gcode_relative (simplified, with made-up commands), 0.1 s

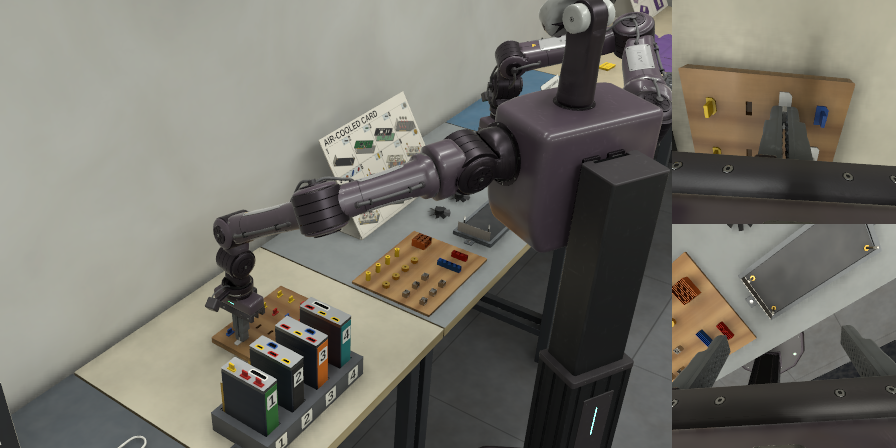R 475 -158 238, 0 0 -100, 0 -100 0, 110. L 320 625 31, 0 0 -100, 88 48 0, 3. Base. Camera -1051 1032 1221, 77 -36 -53, -42 -91 0

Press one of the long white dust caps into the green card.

T2 G91 G1 X0.1 Y0.1 Z3.4 A0.0 B0.0 C0.0 S0.0
